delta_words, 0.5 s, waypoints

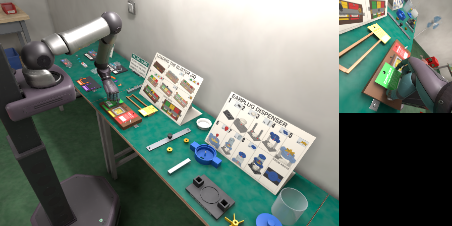R -303 834 1159, -7 100 -6, 65 0 -76, 46, tips 15 5 124, 15 87 125, 6 43 72, -10 40 64, -21 39 58. Base. Camera 1683, 3 62 79, 100 -5 0

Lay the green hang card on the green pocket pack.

R down 7 near 1 tipaway 0 close 3t500501500i500498500m500500501r500500500l500500500 B500500500
